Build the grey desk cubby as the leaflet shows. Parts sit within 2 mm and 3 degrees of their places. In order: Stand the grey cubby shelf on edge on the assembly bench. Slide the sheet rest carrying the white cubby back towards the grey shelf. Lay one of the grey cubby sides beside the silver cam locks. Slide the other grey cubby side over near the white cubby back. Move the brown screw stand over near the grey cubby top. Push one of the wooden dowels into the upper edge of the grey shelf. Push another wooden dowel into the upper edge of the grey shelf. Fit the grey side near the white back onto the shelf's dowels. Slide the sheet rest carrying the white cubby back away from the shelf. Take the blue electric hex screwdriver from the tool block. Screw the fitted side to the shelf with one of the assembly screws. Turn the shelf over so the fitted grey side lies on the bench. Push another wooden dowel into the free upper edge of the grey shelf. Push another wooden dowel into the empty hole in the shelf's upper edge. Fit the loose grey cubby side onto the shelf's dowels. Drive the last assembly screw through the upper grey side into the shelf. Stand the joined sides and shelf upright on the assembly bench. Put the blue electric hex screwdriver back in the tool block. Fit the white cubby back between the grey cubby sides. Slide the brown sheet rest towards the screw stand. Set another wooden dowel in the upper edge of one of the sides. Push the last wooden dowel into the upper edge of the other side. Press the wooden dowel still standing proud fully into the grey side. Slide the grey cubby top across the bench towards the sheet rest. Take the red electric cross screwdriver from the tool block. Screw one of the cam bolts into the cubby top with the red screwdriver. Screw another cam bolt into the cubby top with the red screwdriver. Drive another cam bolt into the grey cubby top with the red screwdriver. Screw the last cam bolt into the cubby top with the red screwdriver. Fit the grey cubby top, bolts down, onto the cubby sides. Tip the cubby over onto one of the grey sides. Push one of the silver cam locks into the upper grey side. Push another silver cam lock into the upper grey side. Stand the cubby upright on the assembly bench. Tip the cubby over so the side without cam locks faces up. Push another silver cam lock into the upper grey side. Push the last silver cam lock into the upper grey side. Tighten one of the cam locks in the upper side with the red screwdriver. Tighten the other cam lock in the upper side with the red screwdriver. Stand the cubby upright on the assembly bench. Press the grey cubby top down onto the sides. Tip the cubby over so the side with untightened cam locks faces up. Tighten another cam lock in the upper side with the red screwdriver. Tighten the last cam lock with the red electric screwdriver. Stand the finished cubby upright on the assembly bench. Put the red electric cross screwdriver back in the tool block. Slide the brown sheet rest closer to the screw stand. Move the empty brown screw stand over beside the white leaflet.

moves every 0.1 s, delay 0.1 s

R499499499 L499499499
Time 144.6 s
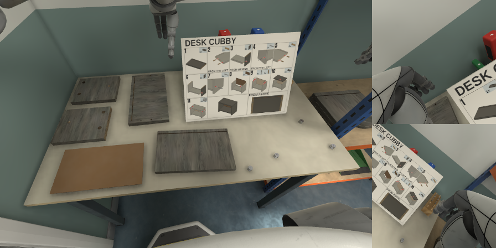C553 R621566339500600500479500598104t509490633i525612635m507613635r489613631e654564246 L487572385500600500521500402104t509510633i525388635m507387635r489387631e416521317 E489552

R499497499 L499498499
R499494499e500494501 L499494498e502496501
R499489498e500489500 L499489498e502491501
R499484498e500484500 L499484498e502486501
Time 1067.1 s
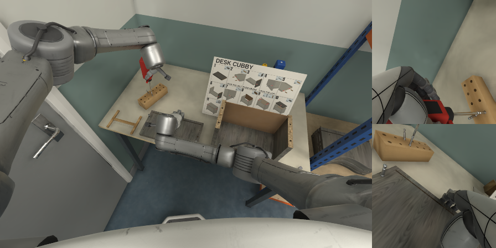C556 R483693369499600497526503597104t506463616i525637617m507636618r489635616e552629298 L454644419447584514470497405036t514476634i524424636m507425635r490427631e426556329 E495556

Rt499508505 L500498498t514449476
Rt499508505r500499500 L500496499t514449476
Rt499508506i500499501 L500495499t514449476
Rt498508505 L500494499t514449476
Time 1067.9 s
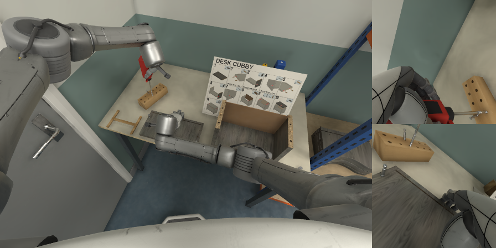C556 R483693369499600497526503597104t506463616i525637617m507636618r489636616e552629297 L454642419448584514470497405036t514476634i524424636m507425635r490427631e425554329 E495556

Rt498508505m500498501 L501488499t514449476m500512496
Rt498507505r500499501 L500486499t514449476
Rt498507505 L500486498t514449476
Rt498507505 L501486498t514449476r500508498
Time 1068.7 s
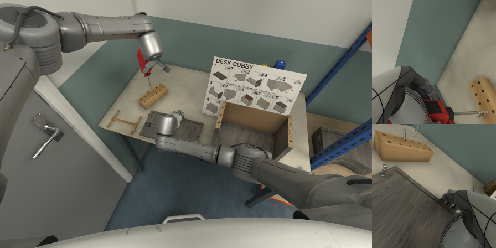C556 R483693369499600497526503597104t506463616i525637617m506636619r489636616e552629297 L454634419447584514470497405036t514476634i525424636m508425635r490426631e423549329 E495556

Rt498508505 Lt514449476
Rt498508505 Lt514449476
Rt498508505 Lt514449476
Rt498508505 Lt514449476
Rt498508505 L501491492499500501500t514449476e496499499
Rt498508505 L501482483499500503500t514449476
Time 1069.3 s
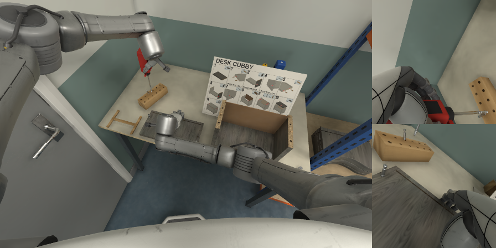C556 R483693369499600497526503597104t506463616i525637617m506636619r489636616e552629297 L454633419447584514470497405036t514476634i525424636m508425635r490426631e423548329 E495556

Rt498508505 L500479470498500505500t514449476
Rt498508505 L499483458498500507500t514449476
Rt498508505 L497495451498502506500t514449476
Rt498508505m501498500r499499501 L494506450500504504500t514449476
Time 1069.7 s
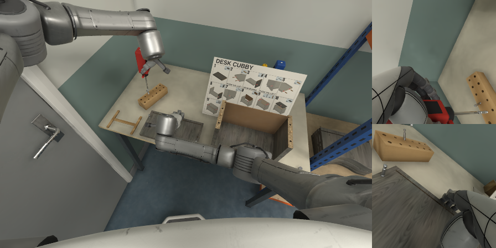C556 R483693369499600497526503597104t506463616i525637617m506636619r489636616e552629297 L454627408442581512470493405036t514476634i525424636m508425635r490426631e418541327 E495556

Rt498508505 L492515450500506501500t514449476
Rt498507505 L492519450500508499500t514449476
Rt498507505m500498501r500498501 L492520452500509498500t514449476
Rt498508505 L493520455500509497500t514449476
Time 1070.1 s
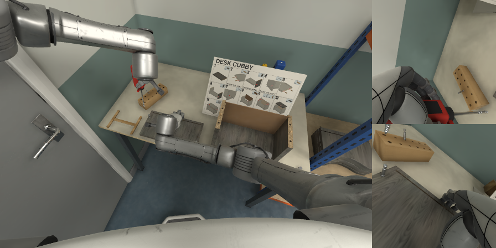C556 R483693369499600497526503597104t506463616i525638617m507636618r489636616e552629298 L451632388442579518462493408036t514476634i525424636m508425635r490426631e408538324 E495556

Rt498508505 L494519460500508496500t514449476
Rt498508505 L495517466499508495500t514449476
Rt498508505 L496513473499506496500t514449476
Rt498508505 L498509479499505497500t514449476
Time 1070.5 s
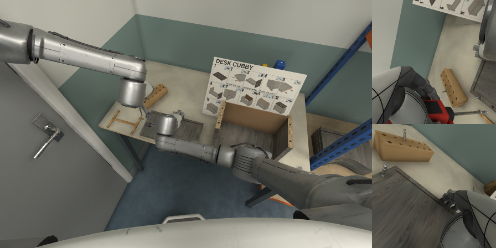C556 R484693369499600497526503597104t506463616i525638617m507637618r489636616e552629298 L449641372450582526450497413036t514476634i525424636m508425635r490426631e397541319 E495556

Rt498508505 L499505487t514449476
Rt498508505 L500501495t514449476
Rt498507505 L501499499500500500500t514449476
Rt498507505 Lt514449476
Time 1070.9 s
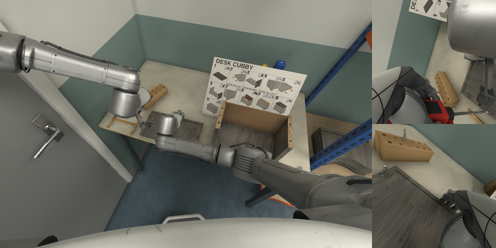C556 R484693369499600497526503597104t506463616i525638617m507637618r489636616e552629298 L448644367453584527446498416036t514476634i525424636m508425635r490426631e394543317 E495556

Rt498508505 Lt514449476
Rt498508505 L499502498t514449476
Rt498508505 L497507497t514449476
Rt498508505 L497508497t514449476
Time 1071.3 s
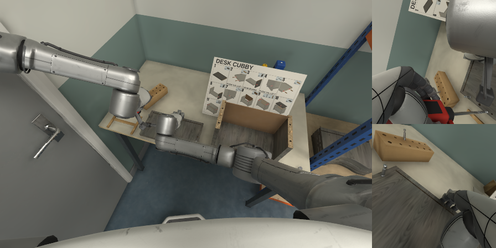C556 R484693369499600497526503597104t506463616i525638617m507636618r489636616e552629298 L448645367453584527446498416036t514476634i525424636m508425635r490426631e393543317 E495556

Rt498508505 L499505499t514449476
Rt498508505r501499500 L501501499t514449476
Rt498508505 L502500499t514449476
Rt498508505 Lt514449476
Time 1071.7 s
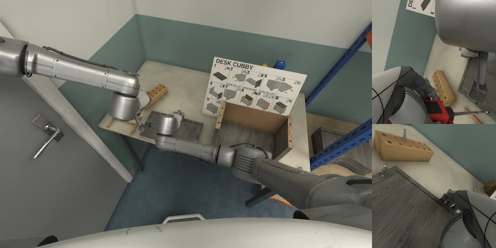C556 R484693369499600497526503597104t506463616i525638617m507636618r489636616e552629298 L447647367453584527446498416036t514476634i525424636m508425635r490426631e393545317 E495556

Rt498508505 Lt514449476
Rt498508505 Lt514449476
Rt498508505 Lt514449476
Rt498508505 Lt514449476
Rt498508505 Lt514449476
Rt498508505 L500498499500499501500t514449476
Rt498508505 L500499499t514449476
Rt498507505 L501500499t514449476
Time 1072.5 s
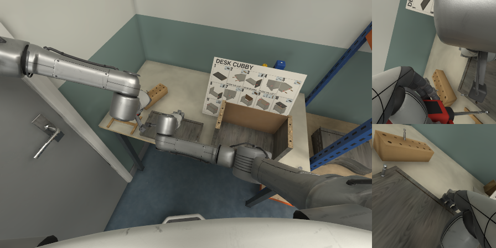C556 R484693369499600497526503597104t506463616i525638617m507636618r489636616e552629298 L447648367453584527447497415036t514476634i525424636m508425635r490426631e393545317 E495556

Rt498507505 Lt514449476
Rt498508505 L501500499t514449476
Rt498508505r500499500 L501500499t514449476
Rt498508505 L501501499t514449476
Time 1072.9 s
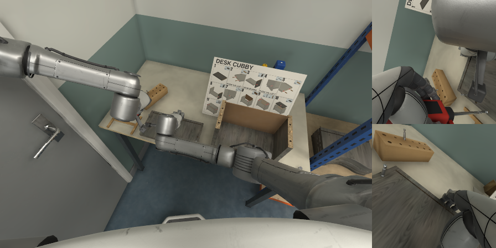C556 R484693369499600497526503597104t506463616i525638617m507636618r489636616e552629298 L447648367453584527447497415036t514476634i525424636m508425635r490426631e394546317 E495556

Rt498508505 Lt514449476
Rt498507505 Lt514449476
Rt498507505 Lt514449476
Rt498507505 L501499498t514449476
Rt498508505 Lt514449476
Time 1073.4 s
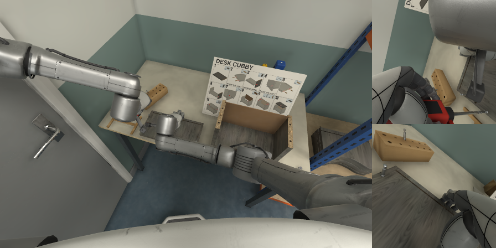C556 R484693369499600497526503597104t506463616i525638617m507636618r489636615e552629298 L447649367453584527447497415036t514476634i525424636m508425635r490426631e394546318 E495556

Rt498508505 Lt514449476
Rt498508505 Lt514449476
Rt498507505 L501499499t514449476
Rt498507505 L501501499t514449476
Rt498507505 L501502499t514449476
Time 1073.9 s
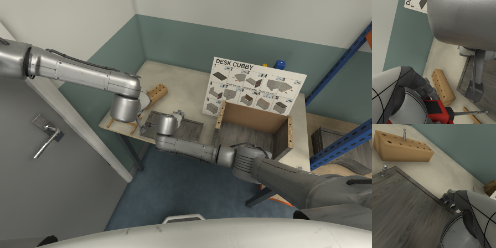C556 R484693369499600497526503597104t506463616i525638617m507636618r489636615e552629298 L447649367453584527447497415036t514476634i525424636m508425635r490426631e394547318 E495556

Rt498507505 L502502499t514449476
Rt498507505 Lt514449476
Rt498507505 Lt514449476
Rt498507505 Lt514449476
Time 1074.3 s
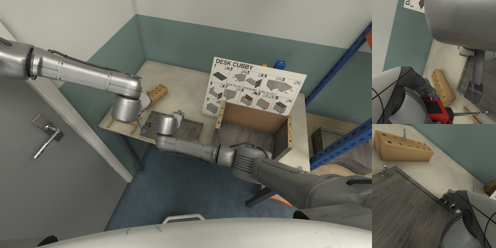C556 R483693369499600497526503597104t506463616i525638617m507636618r489636615e552629298 L447650367452584527447497415036t514476634i524424636m508425635r490426631e394547318 E495556

Rt498507505 L500501498t514449476
Rt498507505 Lt514449476
Rt498507505 Lt514449476
Rt498507505 Lt514449476
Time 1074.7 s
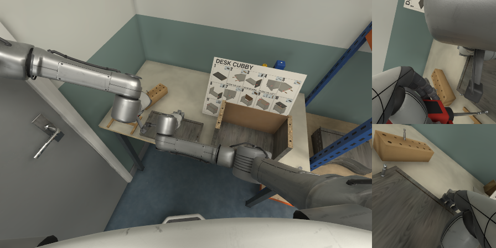C556 R483693369499600497526503597104t506463616i525638617m507636618r489636615e552629298 L447650367452583527447497415036t514476634i524424636m507425635r490427631e394547318 E495556

Rt498507504 Lt514449476
Rt498507504 Lt514449476
Rt498507504 Lt514449476
Rt498507505 Lt514449476
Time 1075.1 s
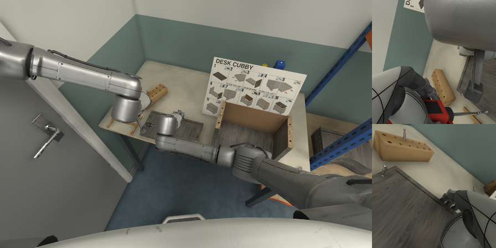C556 R483693369499600497526503597104t506463616i525638617m507636618r489636615e552629298 L447650367452583527447497415036t514476634i524424636m507425635r490427631e394547318 E495556

Rt498507505 Lt514449476
Rt498507505 Lt514449476
Rt498507505 Lt514449476
Rt498507505 Lt514449476
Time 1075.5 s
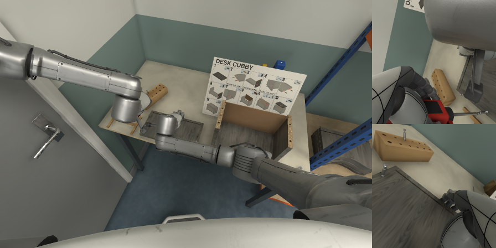C556 R483693369499600497526503597104t506463616i525638617m507636618r489636615e552629298 L447650367452583527447497415036t514476634i524424636m507425635r490427631e394547318 E495556

Rt498507505 Lt514449476
Rt498507504 Lt514449476
Rt498507504 Lt514449476
Rt498507504 Lt514449476
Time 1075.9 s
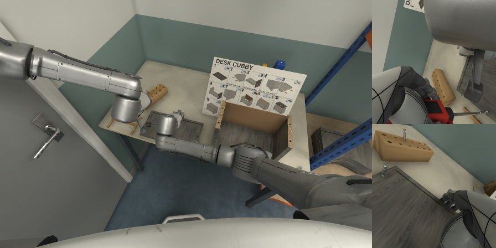C556 R483693369499600497526503597104t506463616i525638617m507636618r489636615e552629298 L447650367452583527447497415036t514476634i524424636m507425635r490427631e394547318 E495556

Rt498507505r500499501 L501502498t514449476
Rt498507505 Lt514449476
Rt498506504r500498501 L501503497t514449476
Rt498506504m499498501r500498501 Lt514449476
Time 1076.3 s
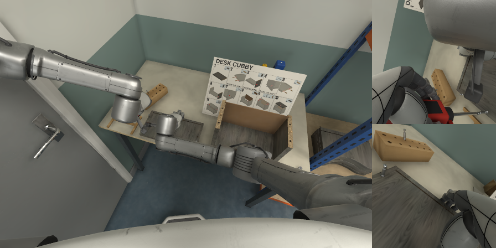C556 R483693369499600497526503597104t506463616i525638617m507636618r489636615e552629298 L447650367452583527447498415036t514476634i524424636m507425635r490427631e394547318 E495556

Rt498506504 L501503497t514449476
Rt498507504 Lt514449476
Rt498507504 Lt514449476
Rt498507504 L501503498t514449476
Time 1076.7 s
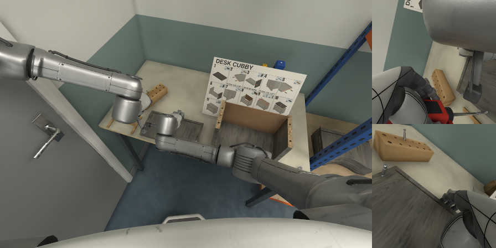C556 R483693369499600497526503597104t506463616i525638617m506636618r489635616e552629298 L447650367452583528447498415036t514476634i524424636m507425635r490427631e394547318 E495556

Rt498506504m500498501 Lt514449476
Rt498506504 Lt514449476
Rt498506504 Lt514449476
Rt498506504 Lt514449476
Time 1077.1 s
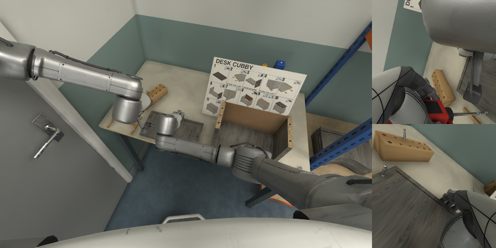C556 R483693369499600497526503597104t506463616i525638617m506636618r489636616e552629298 L447650367452583528447498415036t514476634i524424636m507425635r490427631e394548318 E495556

Rt498506504 Lt514449476
Rt498506504 Lt514449476
Rt498506504 Lt514449476
Rt498506504 Lt514449476
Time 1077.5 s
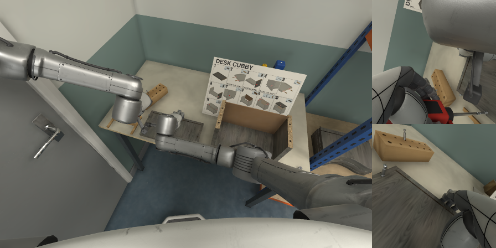C556 R483693369499600497526503597104t506463616i525638617m506636618r489635616e552629298 L447650367452583528447498415036t514476634i524424636m507425635r490427631e394548318 E495556

Rt498506504 Lt514449476
Rt498506504 Lt514449476
Rt498507504 Lt514449476
Rt498507504 Lt514449476
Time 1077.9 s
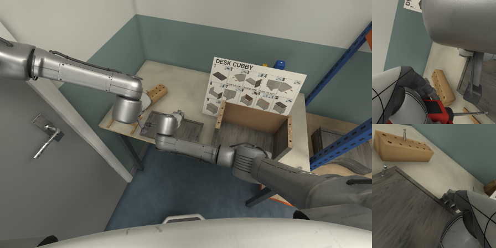C556 R483693369499600497526503597104t506463616i525638617m506636618r489635616e552629298 L447650367452583528447498415036t514476634i524424636m507425635r490427631e394548318 E495556

Rt498506504r499498501 Lt514449476
Rt497506504 Lt514449476
Rt497506504 Lt514449476
Rt497506504r500498501 L500503497t514449476
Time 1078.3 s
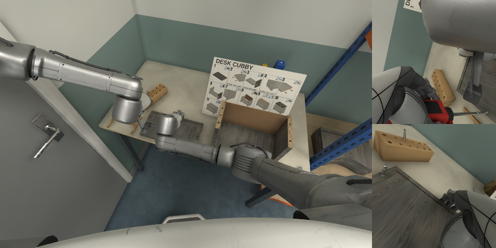C556 R483693369499600497525503597104t506463616i525638617m506636618r488635616e552629298 L447650367452583528447498415036t514476634i524424636m507425635r490427631e394548318 E495556

Rt497507504 Lt514449476
Rt497507504m501499500 L500504497t514449476
Rt497507504 L501504497t514449476
Rt497507504 Lt513449476
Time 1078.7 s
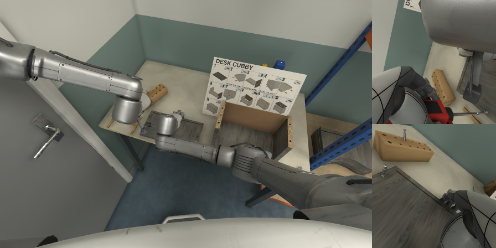C556 R483693369499600497525503597104t506463616i525638617m507637618r489635616e552629298 L447650367452583528447498415036t514476634i524424636m507425635r490427631e394548318 E495556

Rt497506504m500498501 Lt513449476r500507498
Rt497506504 L500504497t513449476
Rt497506504 Lt513449476
Rt497507504 Lt513449476
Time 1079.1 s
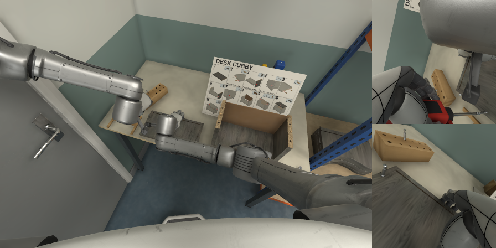C556 R483693369499600497526503597104t506463616i525638617m507636618r489635616e552629298 L448650366452583528447498415036t514476634i524424636m507425635r490427631e394548318 E495556

Rt497507504 Lt513449476
Rt497507504 Lt513449476
Rt497506504 Lt513449476
Rt497506504r500498501 Lt513449476
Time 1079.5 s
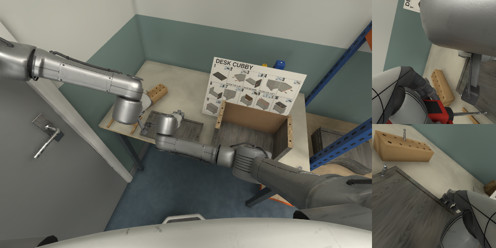C556 R483693369499600497526503597104t506463616i525638617m507637618r489635616e552629298 L448650366452583527447498415036t514476634i524424636m507425635r490427631e394548318 E495556

Rt497506504 Lt513449476
Rt497507504 Lt513449476
Rt497507504 Lt513449476
Rt497507504 Lt513449476
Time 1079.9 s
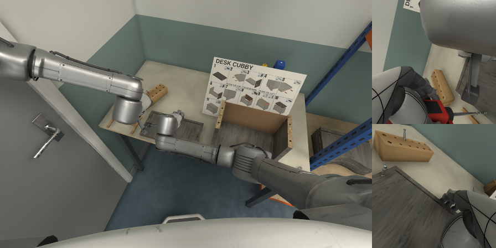C556 R483693369499600497526503597104t506463616i525638617m507636618r489635616e552629298 L448650366452583527447498415036t514476634i524424636m507425635r490427631e394548318 E495556

Rt497507504 Lt513449476
Rt497507504 Lt513449476
Rt497506504 Lt513449476
Rt497506504 Lt513449476
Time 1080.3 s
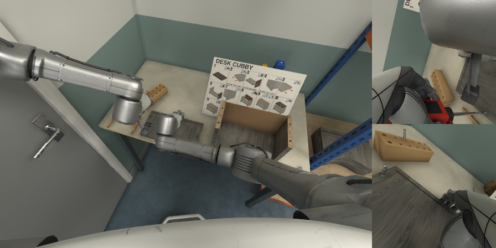C556 R483693369499600497526503597104t506463616i525638617m507636618r489635616e552629298 L448650366452583527447498415036t514476634i524424636m507425635r490427631e394548318 E495556

Rt497507504 Lt513449476
Rt497507504 Lt514446472i497535486m499513496
Rt497507504 L500504498t514443469i497536484m499514495r500508498
Rt497507504r501498501 L500506498t514443469i495537484
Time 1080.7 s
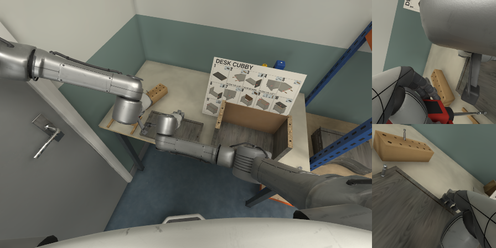C556 R483693369499600497526503597104t506463616i525638617m507636618r489635616e552629298 L448650366452583528447498415036t514477634i528425636m507425635r490426631e394548318 E495556

Rt497507504 L500507497499501500500t514442468i493537483
Rt497506504 L499507498t514442468i495537484
Rt497506504i500498501 L499507498t514442468i497537484
Rt497506504m499498500r500498501 L499507499t514443469i499536485
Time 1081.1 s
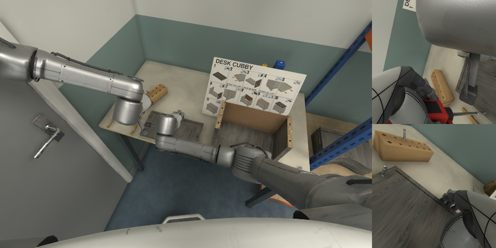C556 R483693370499600497526503597104t506463616i525638617m507637618r489635615e552629299 L448651366452583528447498415036t514476633i522424635m506425635r490427631e395548319 E495556

Rt497506504 L499508499t514443469m500515495
Rt497507504 Lt514443469
Rt497507504 Lt508443471i497535486m499516494r499508498
Rt497507504 Lt508443471
